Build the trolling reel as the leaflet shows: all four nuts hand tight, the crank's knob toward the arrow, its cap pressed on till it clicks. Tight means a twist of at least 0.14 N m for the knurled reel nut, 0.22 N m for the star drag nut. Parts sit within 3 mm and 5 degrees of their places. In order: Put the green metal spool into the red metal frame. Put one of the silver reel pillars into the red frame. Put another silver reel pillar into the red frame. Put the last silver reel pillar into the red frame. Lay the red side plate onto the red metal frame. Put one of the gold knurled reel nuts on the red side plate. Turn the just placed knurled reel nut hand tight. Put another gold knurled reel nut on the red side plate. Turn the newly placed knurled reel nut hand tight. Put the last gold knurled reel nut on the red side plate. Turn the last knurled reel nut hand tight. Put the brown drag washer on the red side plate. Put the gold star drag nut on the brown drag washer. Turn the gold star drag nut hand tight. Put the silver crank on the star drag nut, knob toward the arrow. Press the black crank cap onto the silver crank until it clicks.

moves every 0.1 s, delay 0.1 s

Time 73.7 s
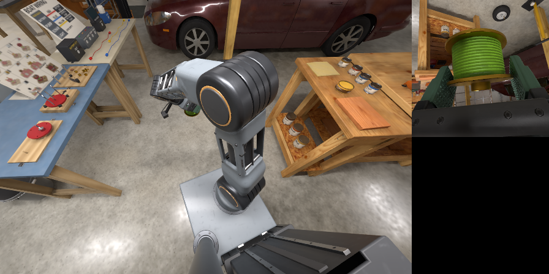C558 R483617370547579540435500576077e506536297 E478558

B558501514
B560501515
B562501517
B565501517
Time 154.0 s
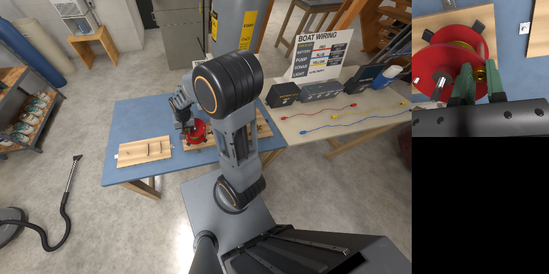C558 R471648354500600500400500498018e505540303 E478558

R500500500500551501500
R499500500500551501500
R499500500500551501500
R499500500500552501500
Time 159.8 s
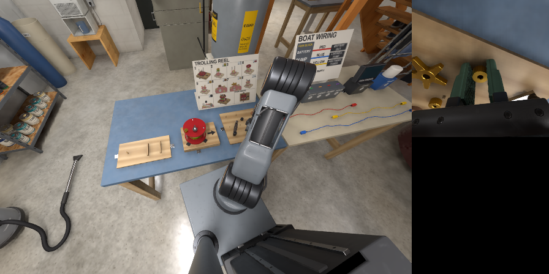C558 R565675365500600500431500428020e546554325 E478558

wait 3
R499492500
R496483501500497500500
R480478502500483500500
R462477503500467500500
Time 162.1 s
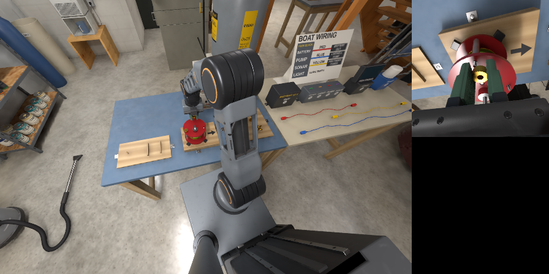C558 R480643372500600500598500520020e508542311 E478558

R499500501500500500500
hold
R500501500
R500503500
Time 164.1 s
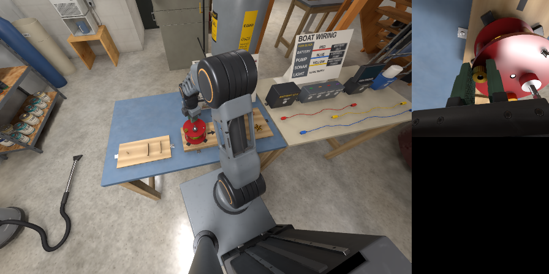C558 R479647372500600500539500408020e506544313 E478558

R499502500500560501500
R499502500500560500500
R499501500500560500500
R499501500500560500500
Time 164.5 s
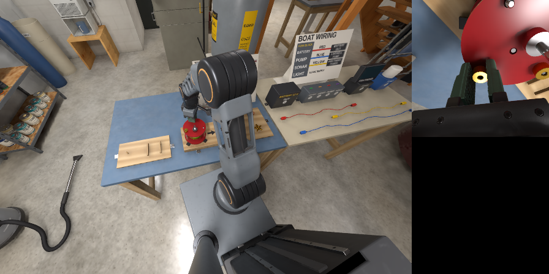C558 R479647372500600500453500412020e506544313 E478558

R499501501500560500500
R499501501500560500500
R499501501501560500500
R499501501501560500500
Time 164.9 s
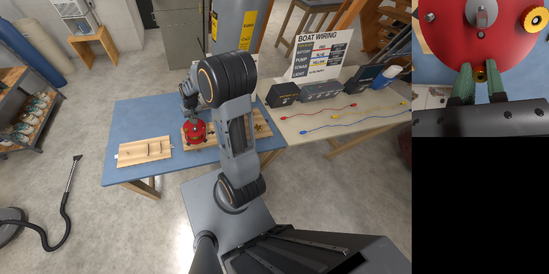C558 R479647372500600500402500483020e506544313 E478558

R499501501500560501500
R499501501500560501500
R499501501500559500500
R499501501500560500500
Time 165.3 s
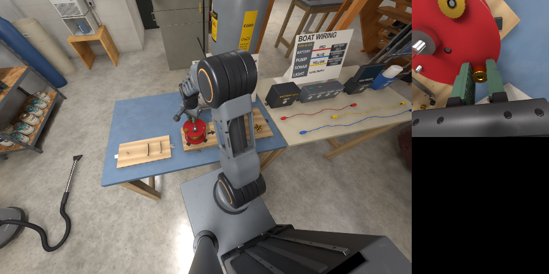C558 R479647372500600500425500566020e506544314 E478558

R499501501501560500500
R499501501501560500500
R499500501500560501500
R499500501500560501500
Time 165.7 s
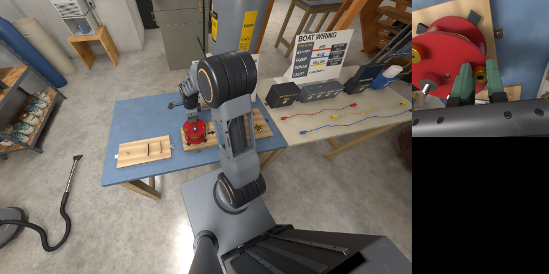C558 R479647372500600500505500600020e506544314 E478558

R499500501501560500500
R499500501500556500510
R499500501500535500507
hold
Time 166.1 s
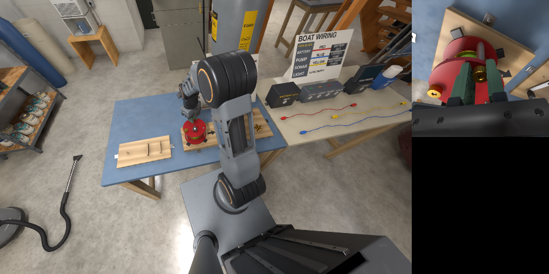C558 R479647372500600499577501564020e506544314 E478558

hold
R500500500
hold
R500500500500497500500
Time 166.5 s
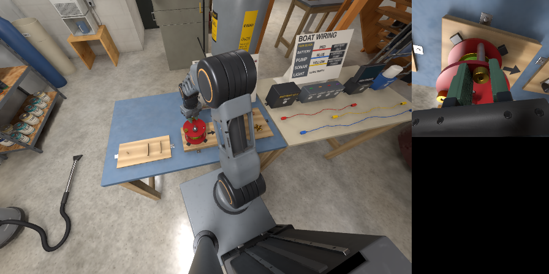C558 R479647372500600500580500561027e506544314 E478558

R500500500500477500500
R500500500500456500500
R500500500500446500500
R500500500500444500500
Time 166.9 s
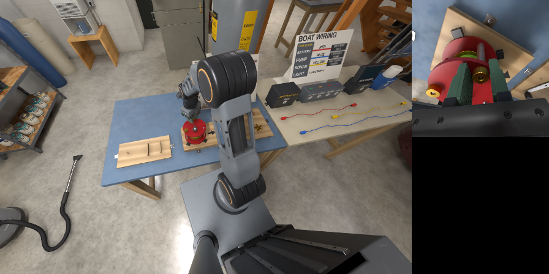C558 R479647372500600500546500589027e506544314 E478558

R500500500500444500500
R501500500500445500500
R501500500500445500500
R500500500500444500500
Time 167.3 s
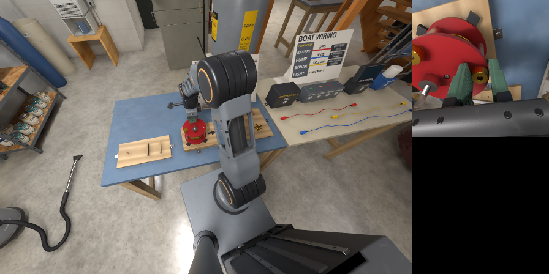C558 R479647372500600500464500593027e506544313 E478558

R500500500500444500500
R500500500500444500500
R500500500500445500500
R500500500500444500500
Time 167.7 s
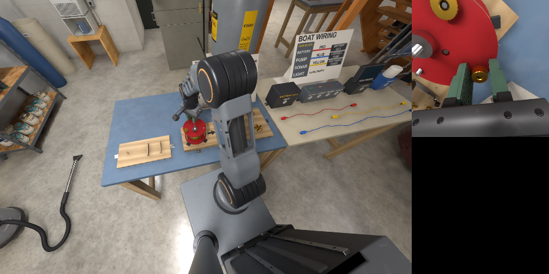C558 R479647372500600500406500534027e506544313 E478558

R500500500500445500500
R500500500500445500500
R500500500500444500500
R500500500500444499500
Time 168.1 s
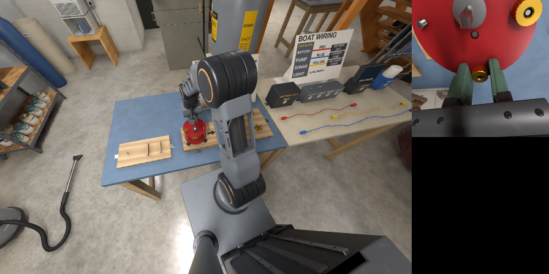C558 R479647372499600500412499453027e506544313 E478558

R500500500500445499500
R500500500500445500500
R500500500500444500500
R500500500500444500500
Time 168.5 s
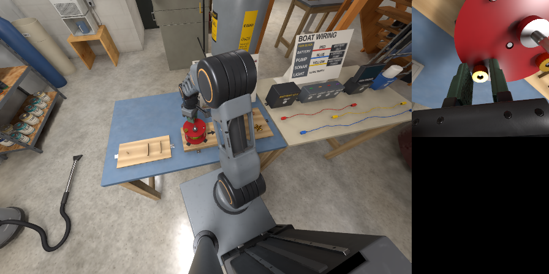C558 R479647372500600500477500403027e506544313 E478558

R500500500500445500500
R500500500500445500500
R500500500500444500500
R500500500500444500500
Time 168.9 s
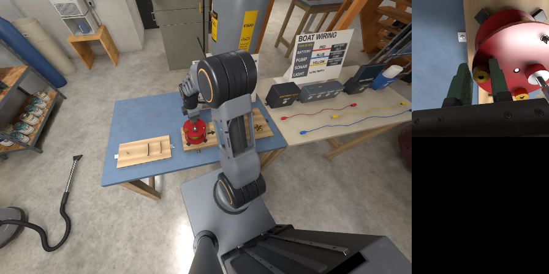C558 R479647372500600500558500418027e506544313 E478558

R500500500500445500500
R500500500500448500473
R500500500500468500500
R500500500500489500500
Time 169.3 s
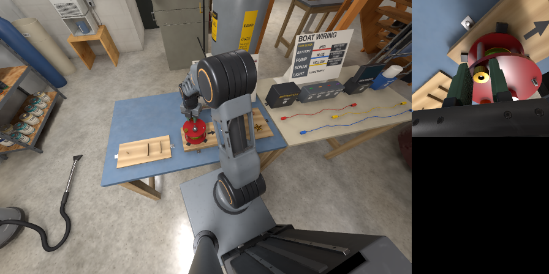C558 R479647372500600500598500482026e506544314 E478558

hold
hold
hold
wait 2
R499500500501525500500
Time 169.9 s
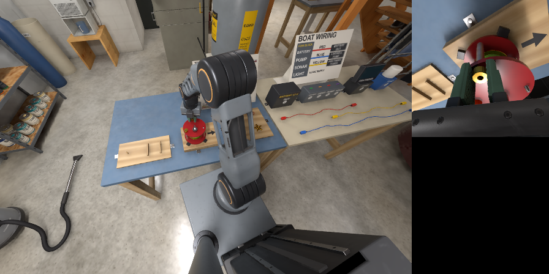C558 R479647372500600500599500486019e506544314 E478558

R499500500501550500500
R499500500500559500500
R499500500500560501500
R499500500500560501500
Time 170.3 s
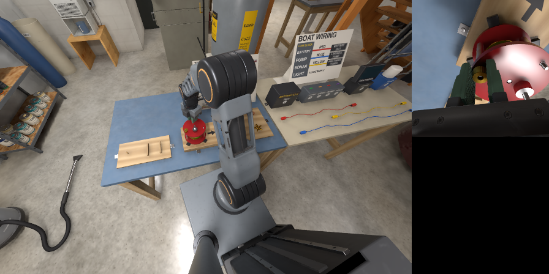C558 R479647372500600500558500419019e506544313 E478558

R499500501500560501500
R499500501500561501500
R499500501500561500500
R499500501500560500500
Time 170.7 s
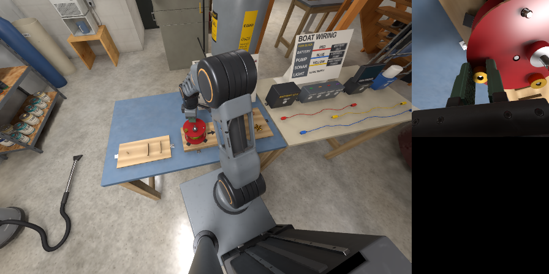C558 R479647372500600500472500404019e506544314 E478558

R499500501500560501500
R499500501500560501500
R499500501500560500500
R499500501500560500500
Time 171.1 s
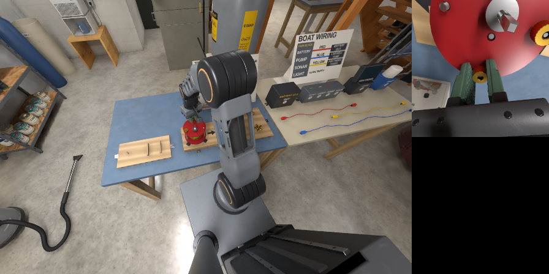C558 R479648372500600500408500461019e506544314 E478558

R499500501501561500500
R499500501501561500500
R499500501500560500500
R499500501500560500500
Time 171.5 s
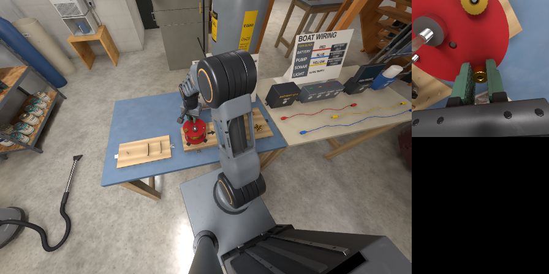C558 R479648372500600499412500548019e506544314 E478558

R499500501501560500500
R499500501501560500500
R499500501500560500500
R500500501500561501500
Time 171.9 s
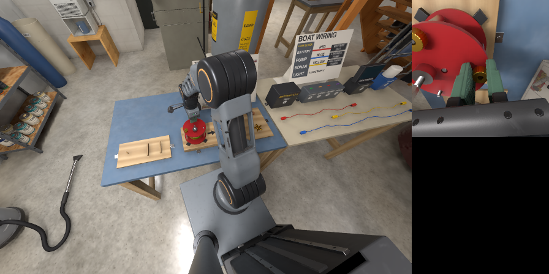C558 R479648372500600500483500599019e506544314 E478558

R500500501501561501500
R500500501501561500500
R500500501500555500510
R499500501500534500508
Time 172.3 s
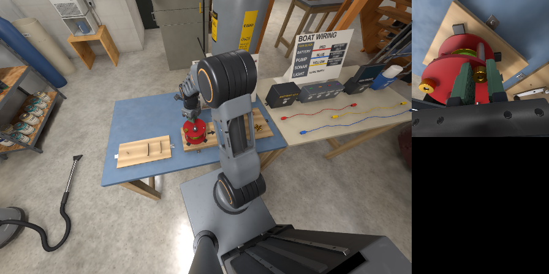C558 R479648372500600500566501575019e506544314 E478558

hold
hold
hold
hold
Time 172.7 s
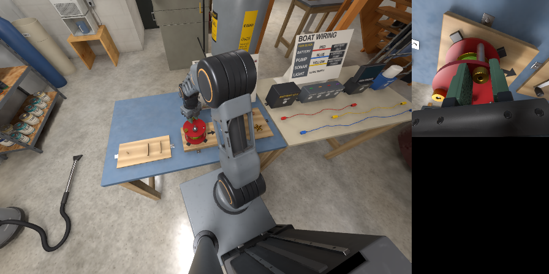C558 R479648372500600500573500568027e506544314 E478558

R501500499500496500500
R501500500500477500500
R500500500500456500500
R500500500500446500500
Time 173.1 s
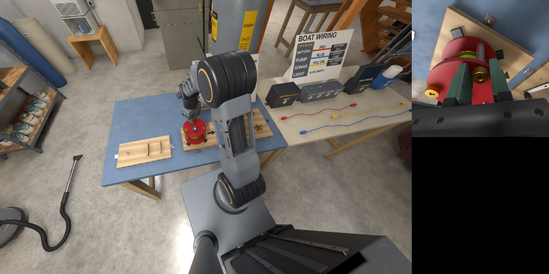C558 R479648372500600500546500589027e506544314 E478558

R500500500500444500500
R500500500500444500500
R500500500500445500500
R500500500500444500500
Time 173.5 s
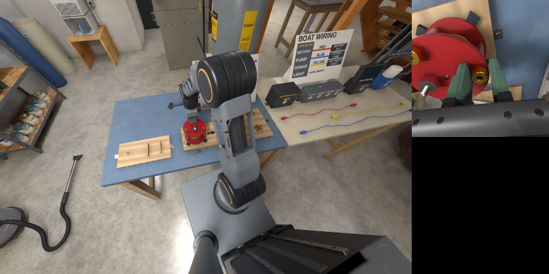C558 R479648372500600500464500593027e506544314 E478558

R500500500500444500500
R500500500500444500500
R500500500500445500500
R500500500500445500500
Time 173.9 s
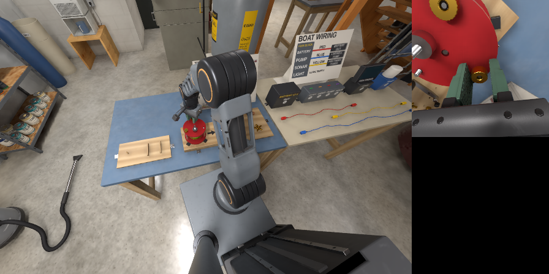C558 R479648372500600500406500534027e506544314 E478558

R500500500500445500500
R500500500500445500500
R500500500500445500500
R500500500500444500500
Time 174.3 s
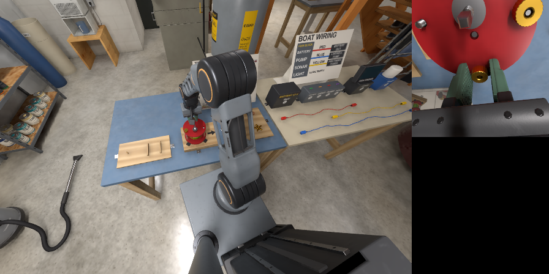C558 R479648372499600500412499453027e506544314 E478558

R500500500500444500500
R500500500501445500500
R500499500501444500500
R500499500500444499500
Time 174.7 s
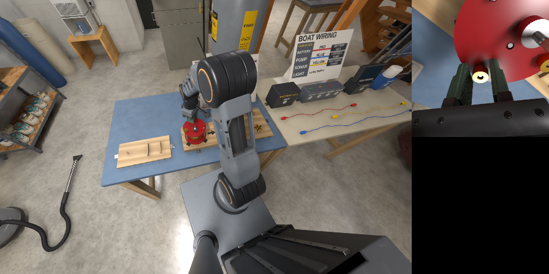C558 R479648372499600500477500403027e506544313 E478558

R500500500500445499500
R500501500500444500500
R501500500500445500500
R501500500500445500500
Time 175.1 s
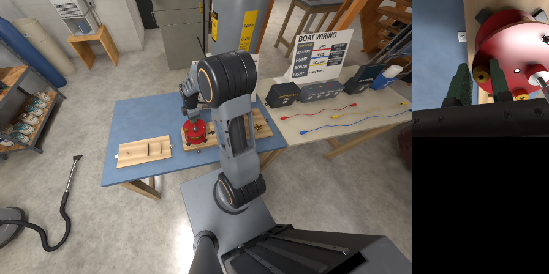C558 R479648372500600500557500418027e506544314 E478558

R500500500500444500500
R500500500500444500500
R500500500500448500473
R500500500500468500500
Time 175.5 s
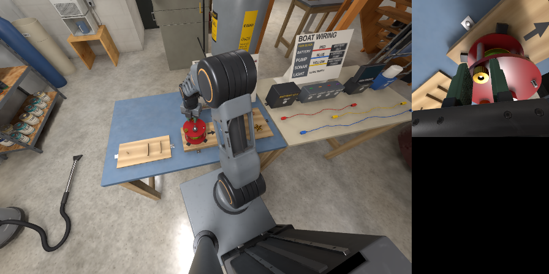C558 R479648372500600500599500487027e506544314 E478558

hold
hold
hold
hold
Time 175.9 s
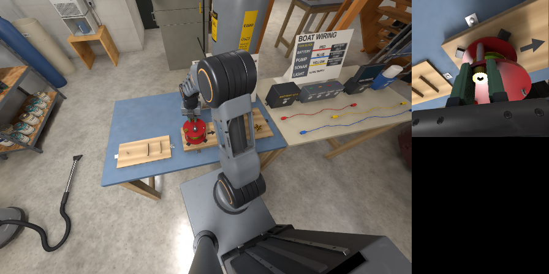C558 R479648372500600500600500496020e506544314 E478558

hold
hold
R499500500500525500500
R499500500500550500500
R499500500500558500500
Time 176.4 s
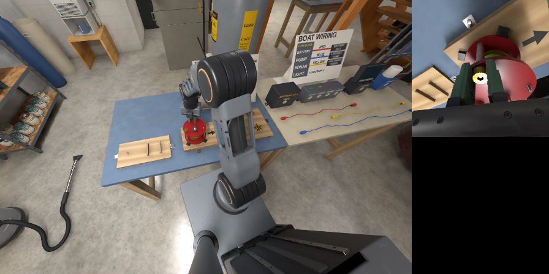C558 R479648372500600500592500461019e506544314 E478558

R499500500500559500500
R499500500500560500500
R499500500500560500500
R499500500500560500500
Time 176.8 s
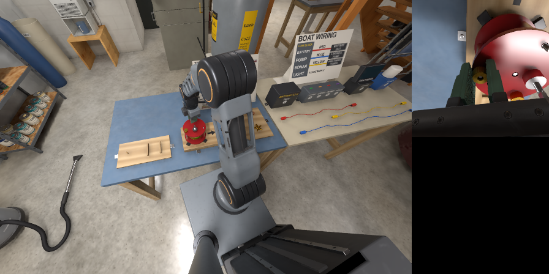C558 R479648372500600500527500404019e506544314 E478558

R499500501500559500500
R499500501500559500500
R499500501500560500500
R499500501500560500500
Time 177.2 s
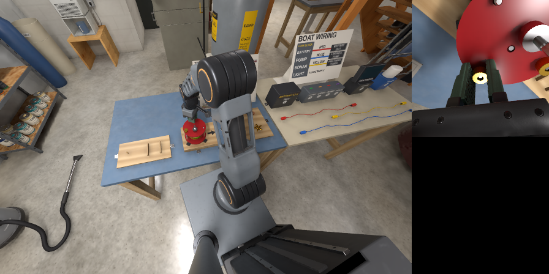C558 R479648372500600500442500419019e506544314 E478558

R499500501500560501500
R499500501501559501500
R499500501500560500500
R499500501500560500500
